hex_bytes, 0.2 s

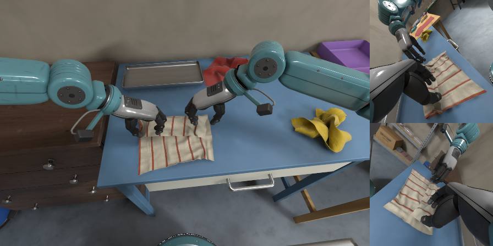R 56 405 298, -1 100 2, -100 -1 6, 34, tips 15 22 125, 21 71 125, 4 71 125. L -102 409 263, 0 100 2, -95 1 -30, 33, tips 15 -23 124, 21 -71 125, 4 -71 126. Base. Head -6 54. Camera 1259, 0 81 58, 100 0 0

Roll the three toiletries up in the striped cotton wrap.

94580B87180C7D6833A3E80080080080080080080080080092D85D8588017F77D7A69800800800800800800800800800800800800800800
